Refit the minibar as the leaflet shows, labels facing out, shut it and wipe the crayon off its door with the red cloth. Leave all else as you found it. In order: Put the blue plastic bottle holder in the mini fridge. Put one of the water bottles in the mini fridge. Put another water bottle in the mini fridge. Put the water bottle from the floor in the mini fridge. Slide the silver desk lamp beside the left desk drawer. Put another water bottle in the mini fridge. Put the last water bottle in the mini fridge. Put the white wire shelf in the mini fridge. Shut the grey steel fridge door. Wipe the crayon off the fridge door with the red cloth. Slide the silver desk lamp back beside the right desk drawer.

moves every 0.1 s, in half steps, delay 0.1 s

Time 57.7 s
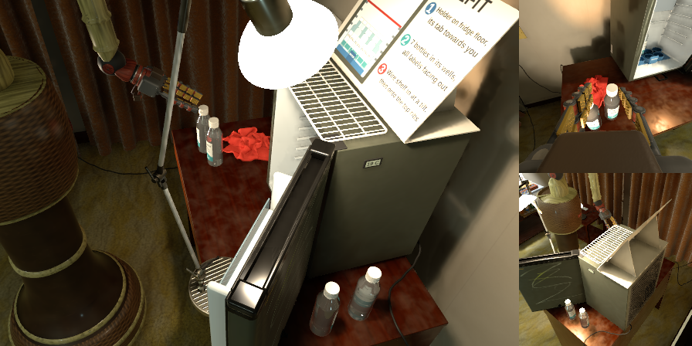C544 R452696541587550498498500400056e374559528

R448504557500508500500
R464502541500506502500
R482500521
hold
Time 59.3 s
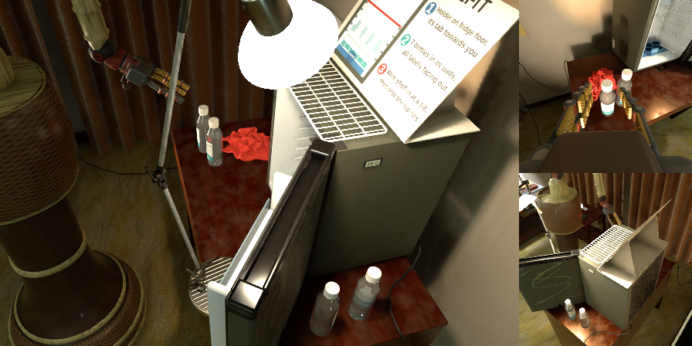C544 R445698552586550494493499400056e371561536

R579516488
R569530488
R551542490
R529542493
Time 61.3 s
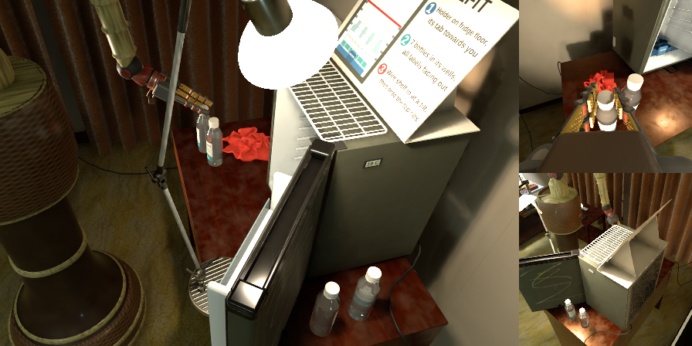C544 R463710550586550494493500400031e383574534

R500494498
R500476498
R500456498
R500444498
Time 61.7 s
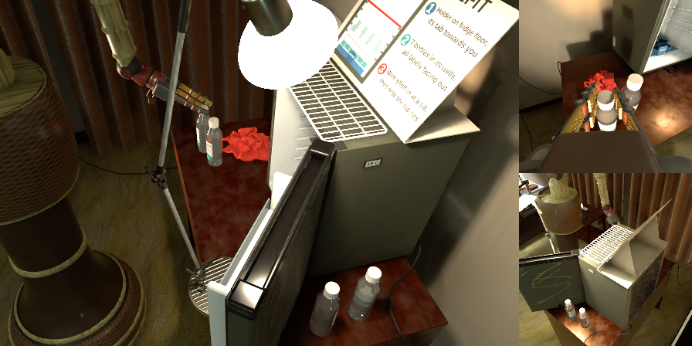C544 R463708550586550494493500400031e382570533

R499448496
R499466496
hold
hold
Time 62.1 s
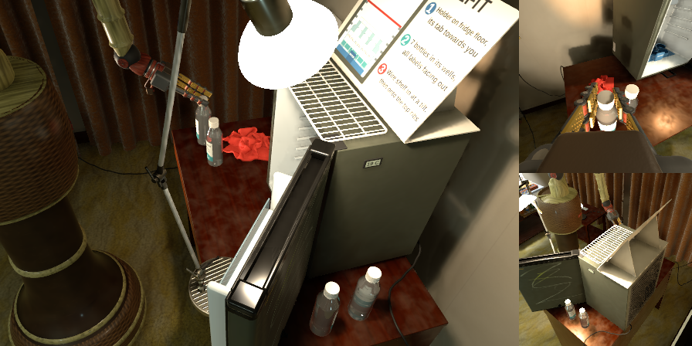C544 R463700550586550494493500400031e381564532

R502496500
hold
hold
R499494494
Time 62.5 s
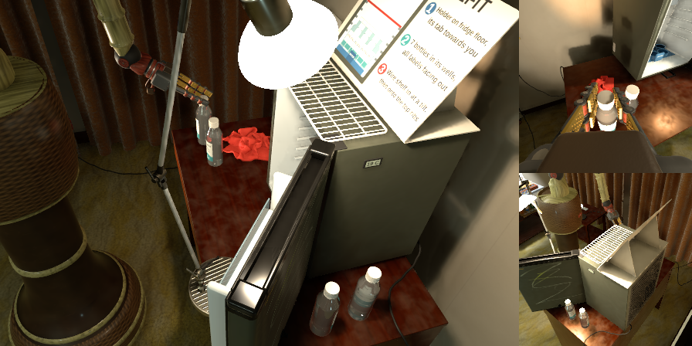C544 R463700550586550494493500400031e381565532

R499494494
R499494496
hold
hold
R479492482500498500500
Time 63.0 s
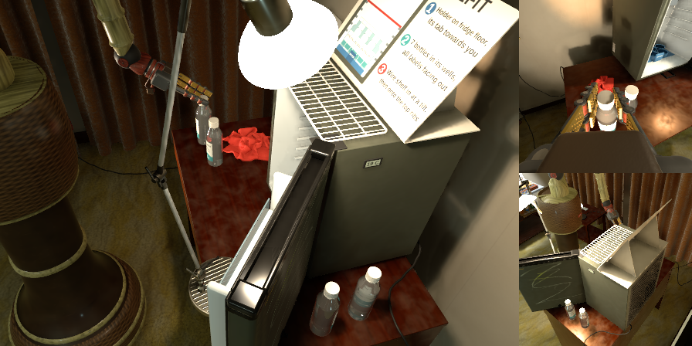C544 R463700550586550494493500400031e381564532

R461486464500496500500
R442478437500494500500e475476463
R440470419500492498500
R457468403500490498500
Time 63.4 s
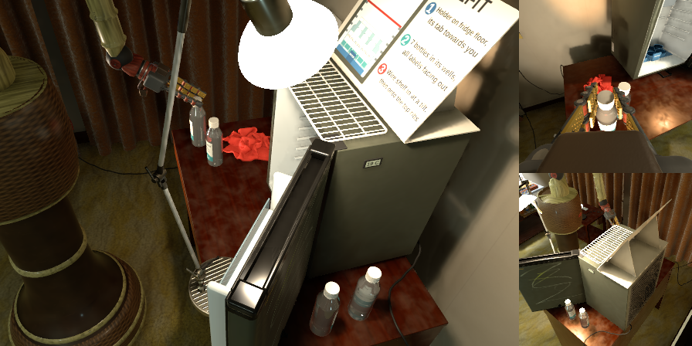C544 R455697542586550497496500400031e376559525

R488468396500490500500
R525470398498492500500
R551472402498494499500
R567474410500496498500
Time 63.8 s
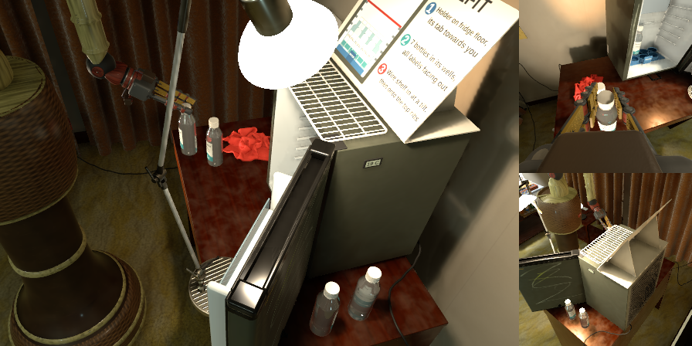C544 R454691522586550503504500400031e380553508

R573478417500496500500
R581478424500496500500
R586480427500496498500
R591480434500494498500
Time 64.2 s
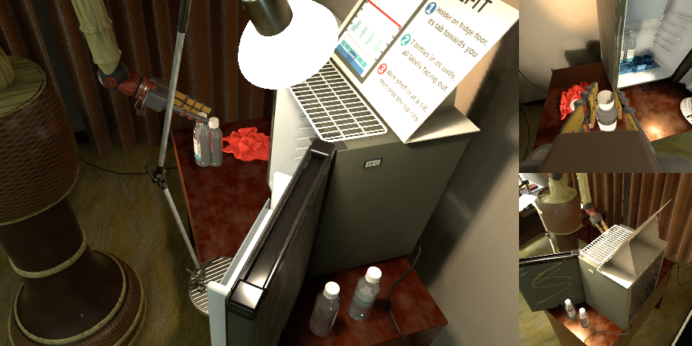C544 R468688507586551506507500400031e385551496

R592486437
R595484441500496500500
R594482443500494500500
R594476447500494498500
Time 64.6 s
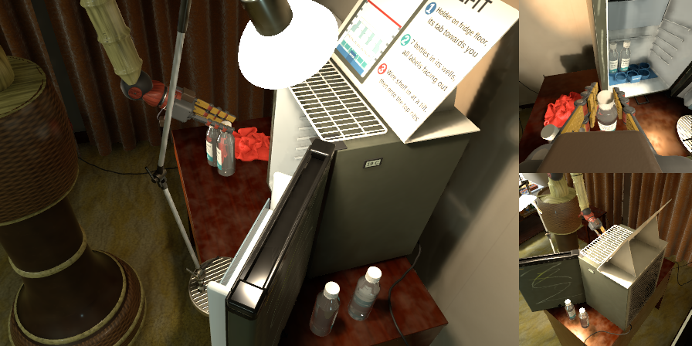C544 R490686492586550510511500401031e394553482

R595474449500494498500
R595470451
R598468453500496500500
R598468453500494500500
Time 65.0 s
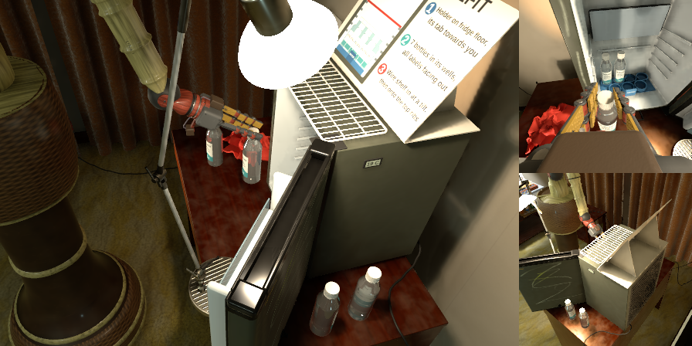C544 R511682481586550513515500401031e401555474

R598470453500494498500
R597472451500496498500
R597478451500496498500
R597484451500494500500
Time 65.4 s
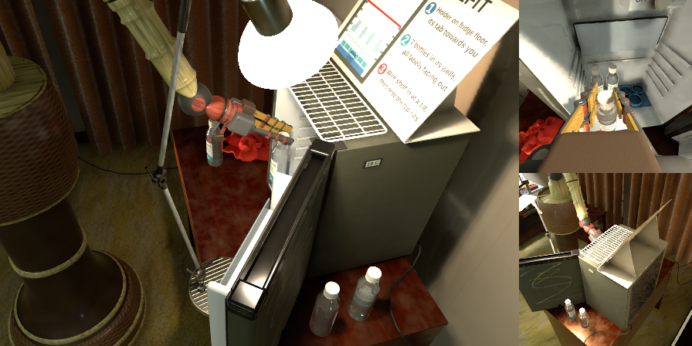C544 R531678471585550517519500402031e410559467

R597494451500494500500
R598504453500496498500
R596516453500496498500
R591524458500494498500
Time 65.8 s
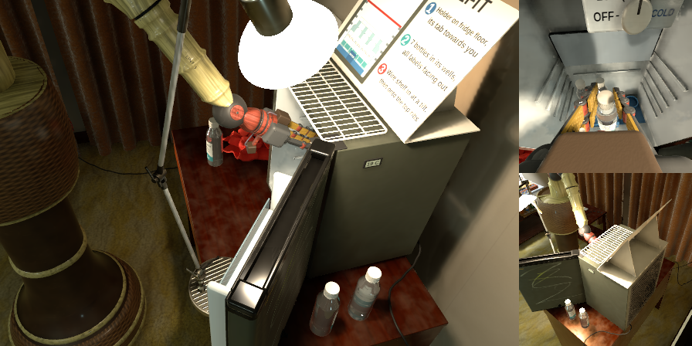C544 R550678461584551520523500403031e419566462

R586528464500494498500
R585532484
R584532509
R573526524
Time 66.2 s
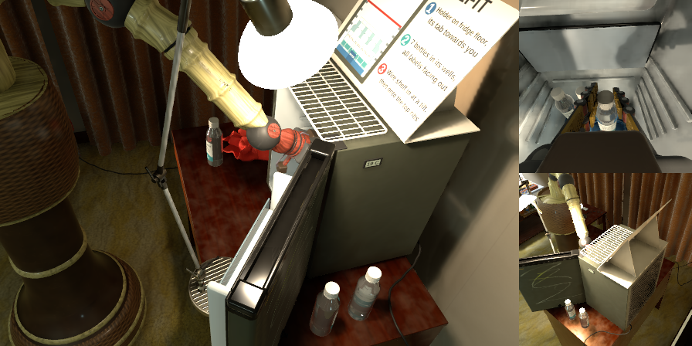C544 R568686453583551523527500404031e431583456

R555518524
R529506518
R507496511501500498500
hold
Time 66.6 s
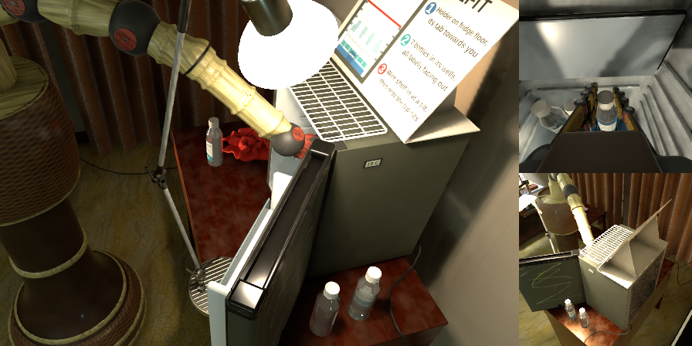C544 R582692456583551523527499404031e436597458

R493492506
hold
R495496505
hold
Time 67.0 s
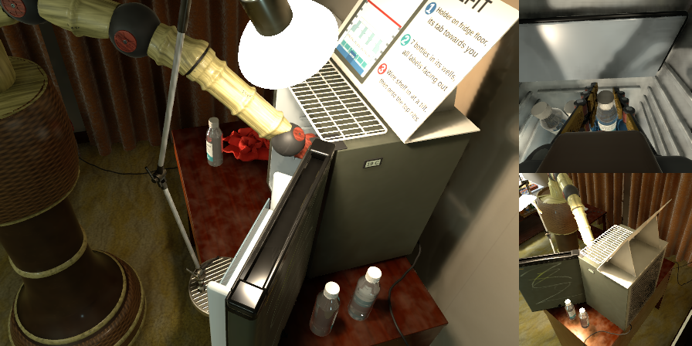C544 R582692457583550523527500404031e437598458

hold
hold
R491498504
R490504509
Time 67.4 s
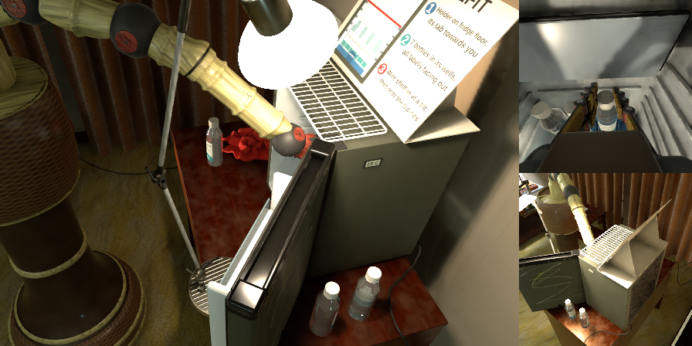C544 R582692457583550523527500404031e437598458

R490512509
R493516504
R492516502
R494512501
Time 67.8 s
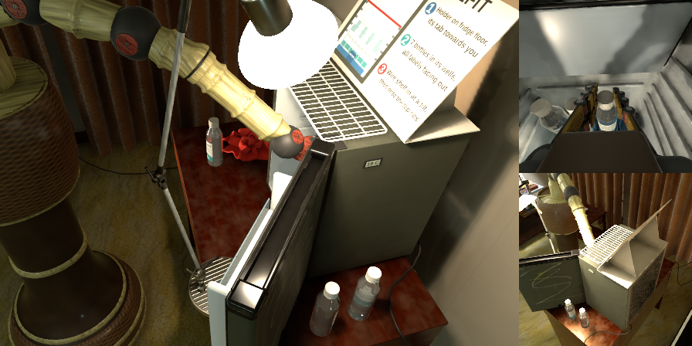C544 R581696458583550523527500404031e437601459

R492506502e499538502
Re498530500
hold
hold
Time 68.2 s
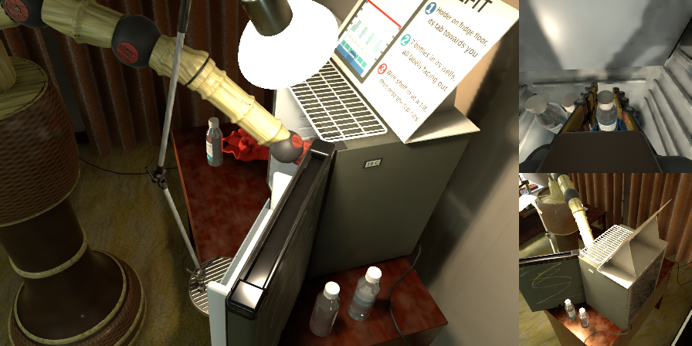C544 R581698458583550523527500404031e436604459

hold
hold
R492494502
R489494505
R487494507
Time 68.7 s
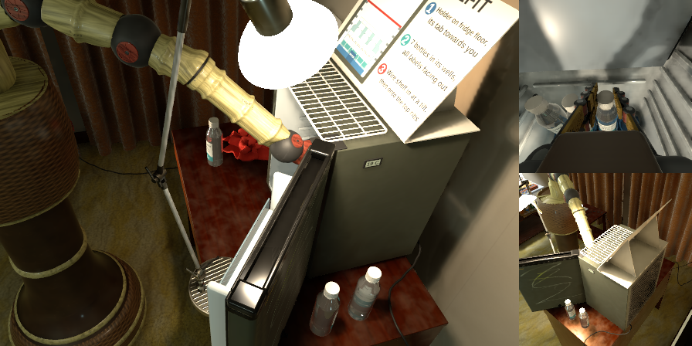C544 R581698458583550523527500404031e436604459

hold
hold
hold
R492502502
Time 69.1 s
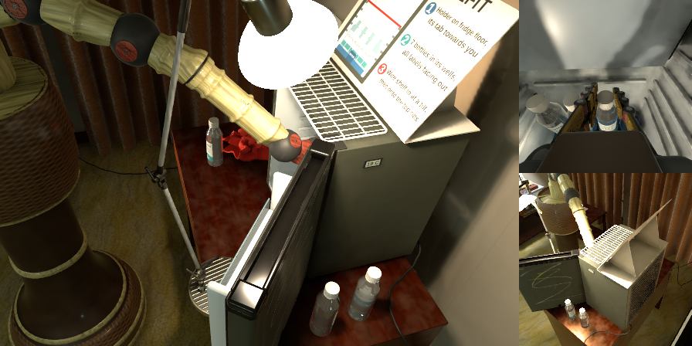C544 R581698458584550523527498404031e436603460

R492512502502500501517
hold
hold
R490498502
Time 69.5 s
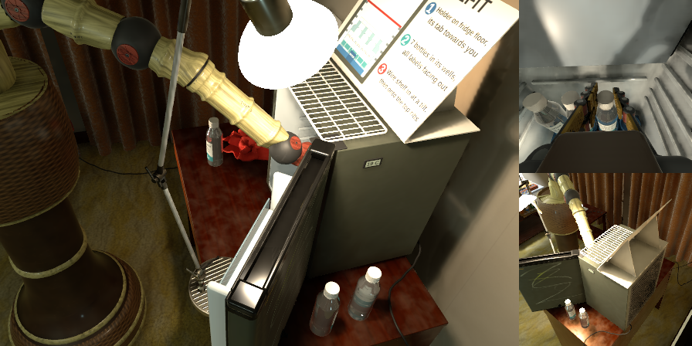C544 R581700458583550523527499404034e436605459

R492498502502500500500
hold
R489494498
R474482494
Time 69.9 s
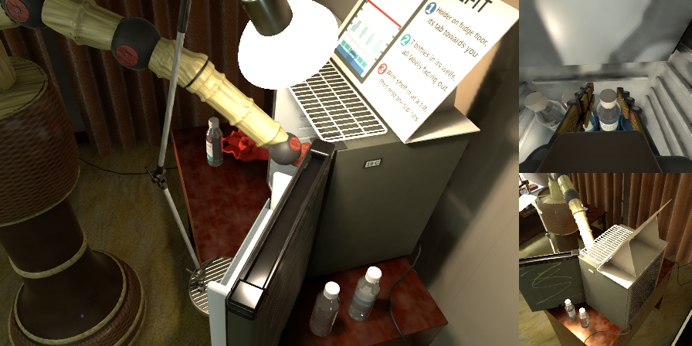C544 R580700458583550523527500404048e436606459

R451472491500500500508
R424462493
R403462500
R393476517500498500500
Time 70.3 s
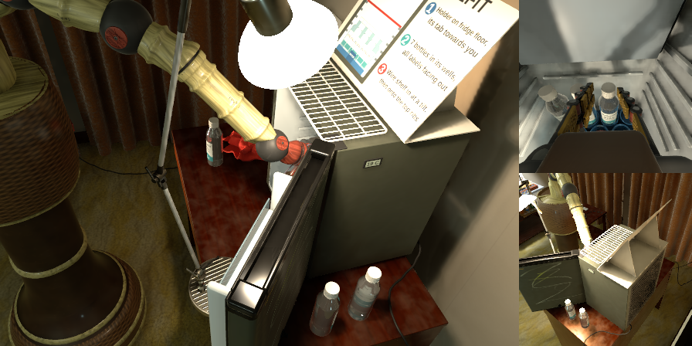C544 R567694457584549523527500404053e430591458

R389492534500496500500
R389504544
R391504544500496502500
R391502542
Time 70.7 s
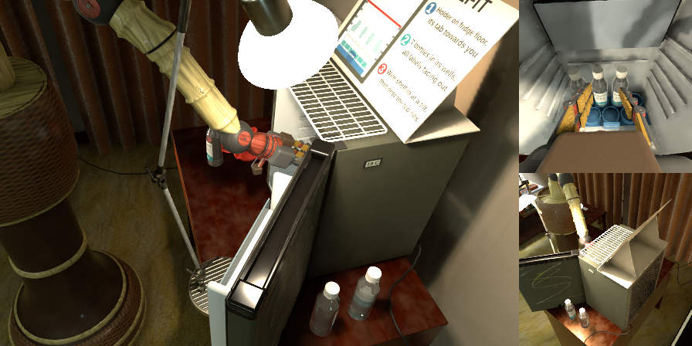C544 R546694464583549524528500404056e420579461

R391500542500496500500
R389500544
R390502548
R395502551
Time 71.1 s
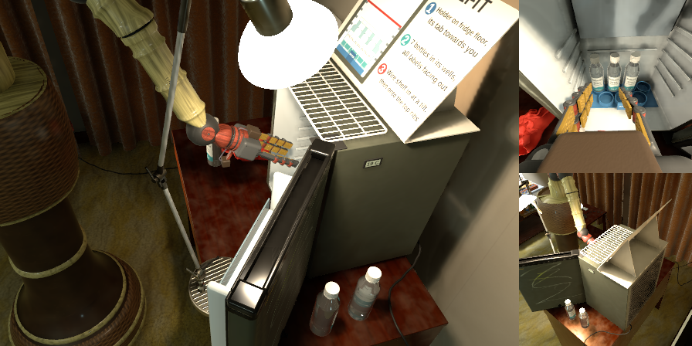C544 R524694473583549525529500404056e410570465

R398504557
R400502562
R402502564
R405500569
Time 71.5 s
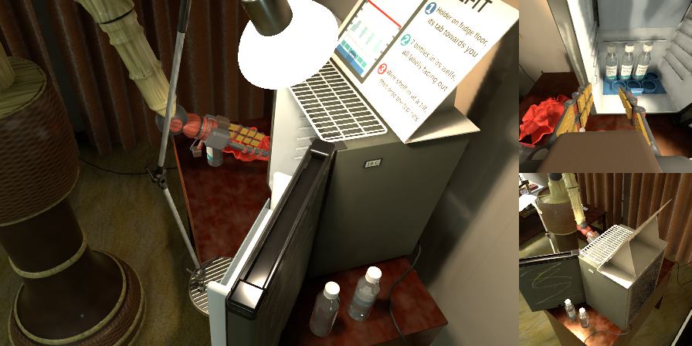C544 R504695484583549525529500404056e403565472

R406502571
R408502573
R408502573500500500500
R411502574
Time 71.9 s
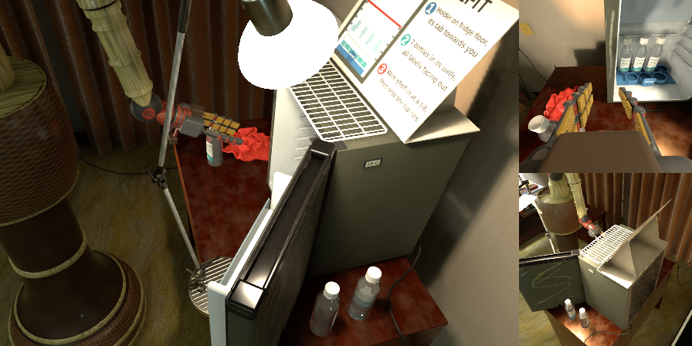C544 R486696499583549525529500404056e396561481

R411502574500500500500
R410500572500502500500
R410500572
R412502570
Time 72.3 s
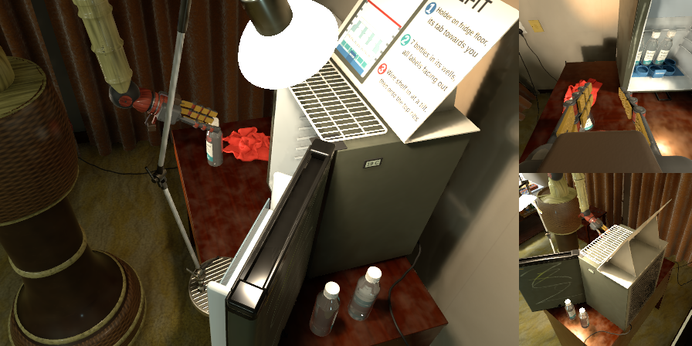C544 R468696514583550523527499404056e389559493

R419500566502500500500
R434500552
R453498538500500500500
R475500518
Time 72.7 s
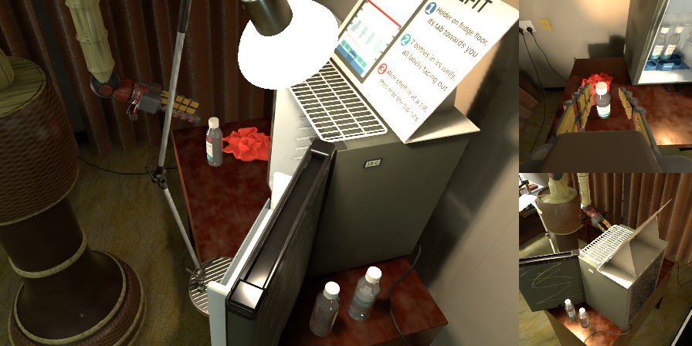C544 R454697526584550523527500404056e383559504

R491498504
R500498498
Re534496513
hold
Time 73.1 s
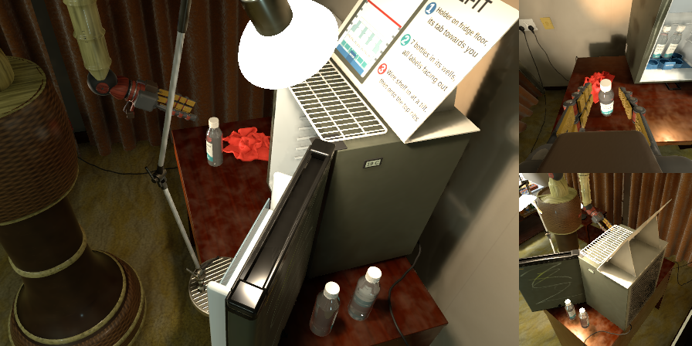C544 R453697527583550523527499404056e383559505

hold
hold
Re518498506
hold
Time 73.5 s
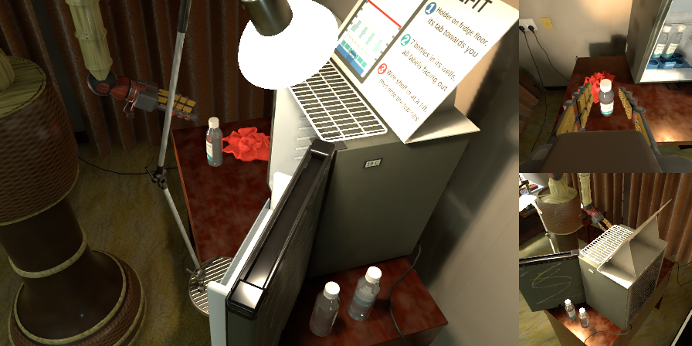C544 R453697527583550523527500404056e385558506

R509498502500502500500e516502509
R528502508502504500500e522508513
R551508517502506500500
R569514523500508500500
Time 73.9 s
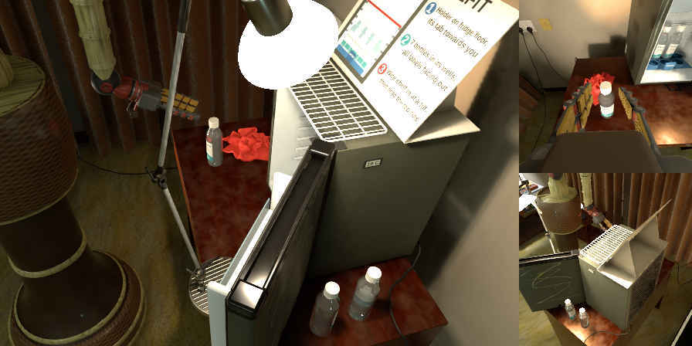C544 R458698528584550522525500403056e388560508

R571520522500508500500
R557534515500506500500
R535542508
R521540503500502500500
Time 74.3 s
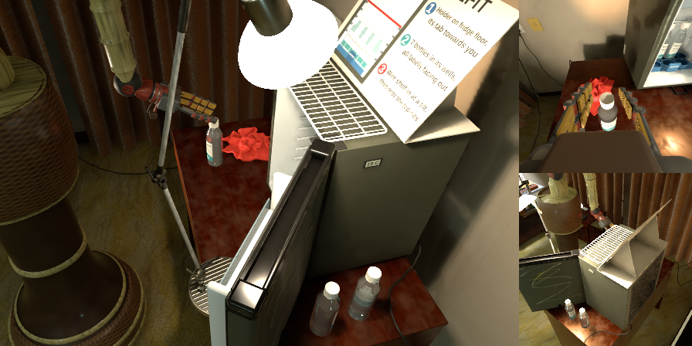C544 R471705532585550518521500402056e394568511

R508528500
hold
R498500499
R498496499
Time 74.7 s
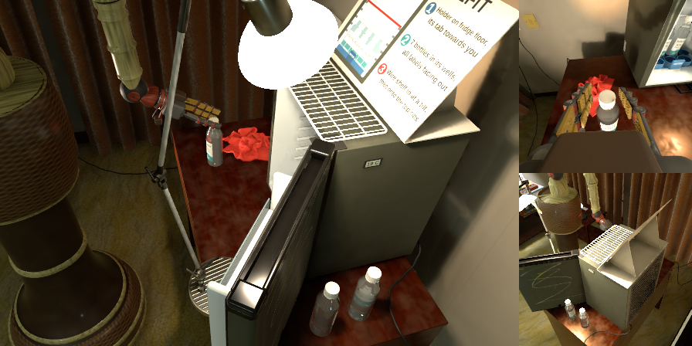C544 R473709533585550517520500402056e395572512

R498498499500500502464
hold
R500496498500500500500
hold
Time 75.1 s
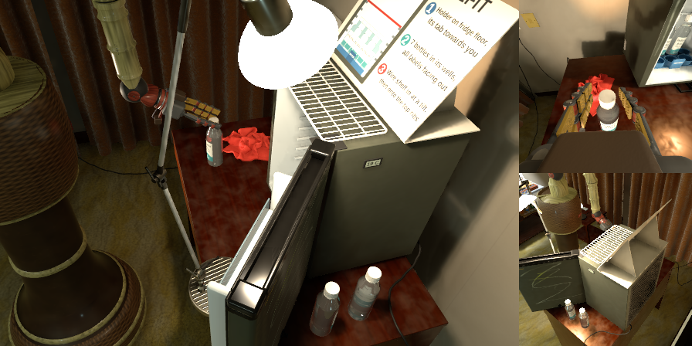C544 R472709533585550517520500402054e395572512

hold
hold
hold
hold
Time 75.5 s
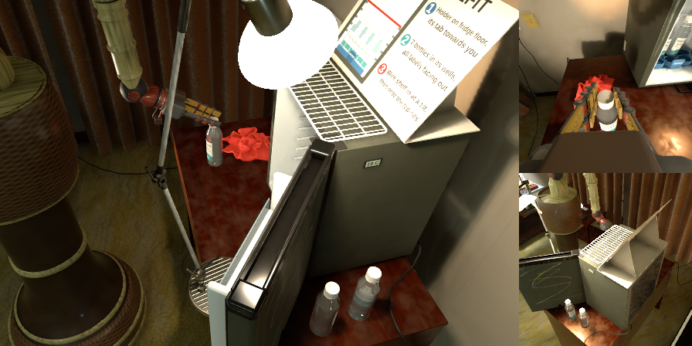C544 R473709532585550517520500402031e395572512

hold
hold
hold
hold
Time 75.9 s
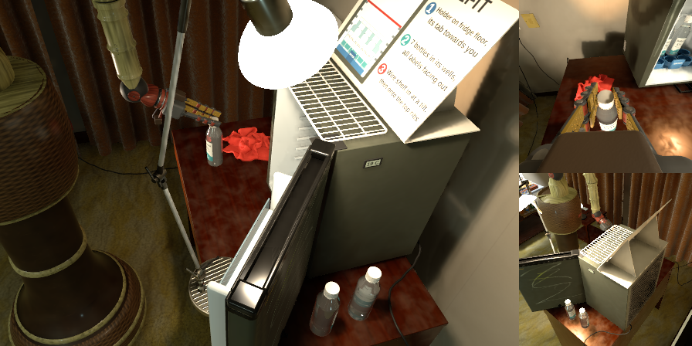C544 R473709532585550517520500402031e395572512

R498486500
R498466500
R500448500
R500444498
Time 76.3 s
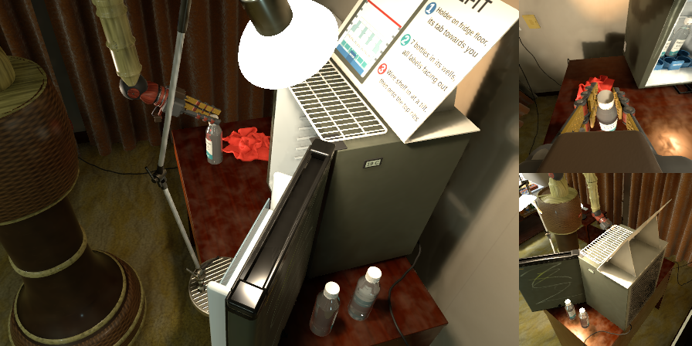C544 R473704533585550517520500402031e394567511

R497458497
R500476498
hold
hold
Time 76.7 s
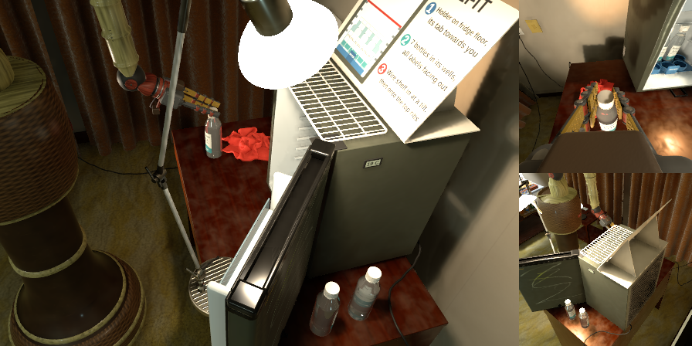C544 R472699532585550517520500402031e392562510

hold
hold
hold
R501494496
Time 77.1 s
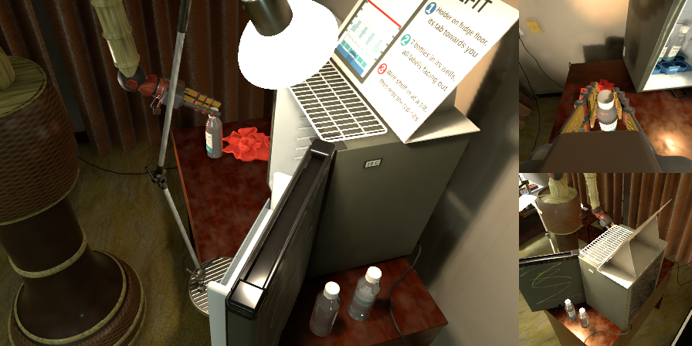C544 R473699533585550517520500402031e392562510

hold
hold
hold
R511492479
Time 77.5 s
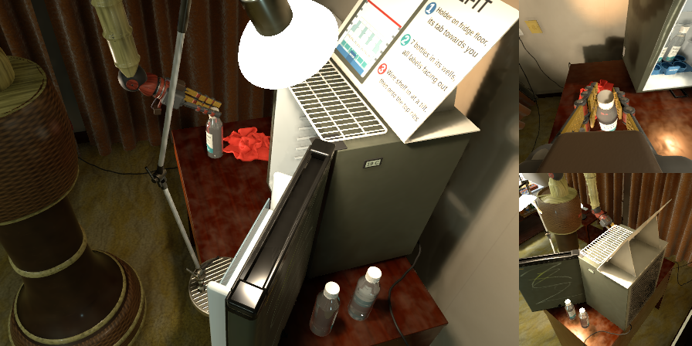C544 R473699532585550517520500402031e392562510

R527490459
R544484434500502500500
R553482420500504500500
R557476411500506500500
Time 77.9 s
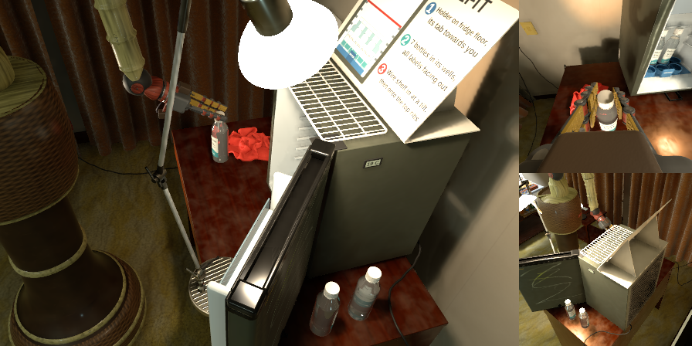C544 R481697521585550517519500402031e396561501

R559474410
R560472412500506498500
R558472413500506498500
R558472415500506500500
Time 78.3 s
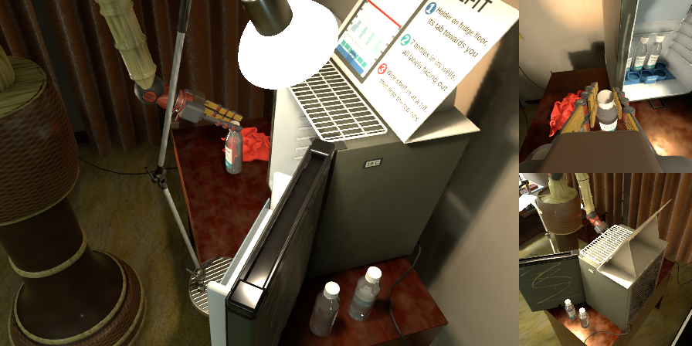C544 R494693502586550514516500401031e400559489

R560472414500506500500
R564476415500506500500
R567478419500506498500
R572478422500506500500
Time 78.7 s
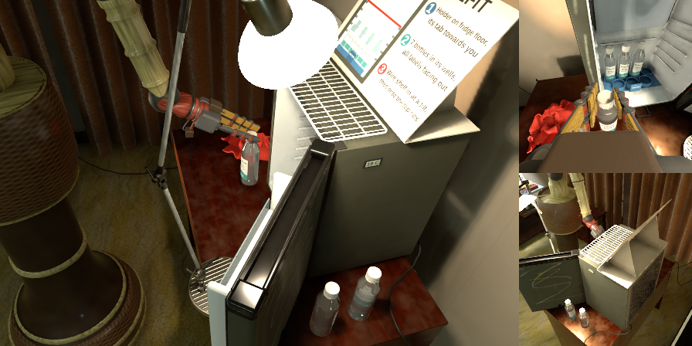C544 R508689485586550511512501401031e404559478

R573478425500506500500
R578474428
R576472431500506498500
R579468432500506498500
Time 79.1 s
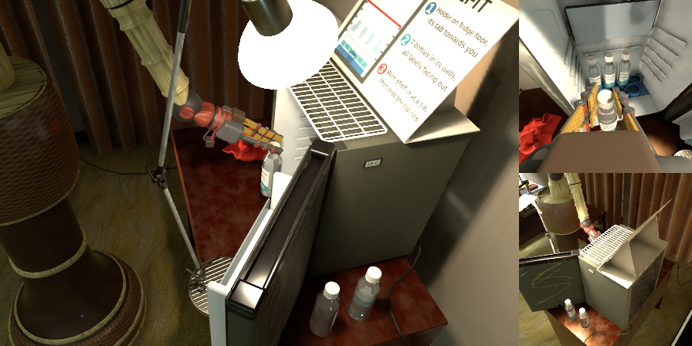C544 R524686470586550508509501400031e409561470

R579468434500506500500
R579468434500506500500
R582470436500506498500
R582476438500506498500
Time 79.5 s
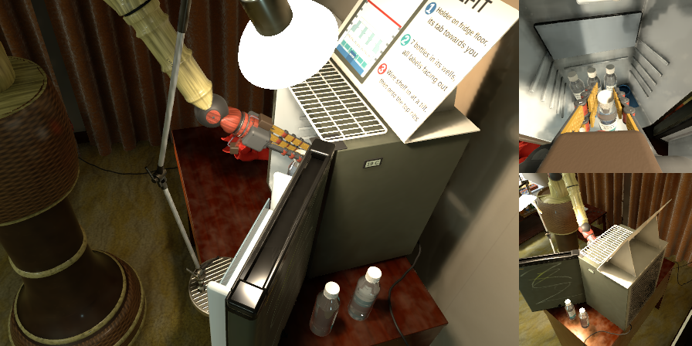C544 R541681456586551505505501400031e415564464

R584486439
R585502441500506498500
R586516445500506498500
R582530454500506498500
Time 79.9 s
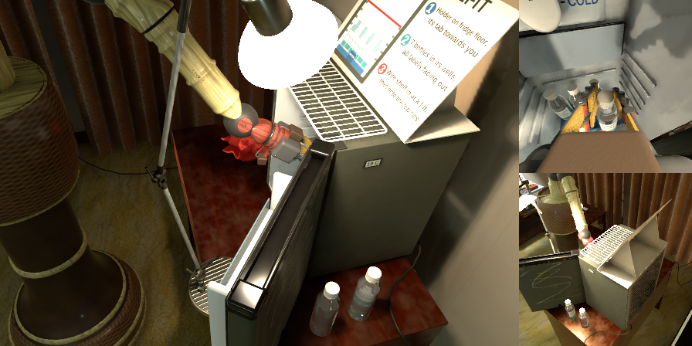C544 R557682445586551502502501400031e422571460

R579534461
R577530480500504500500
R580516498
R573504512
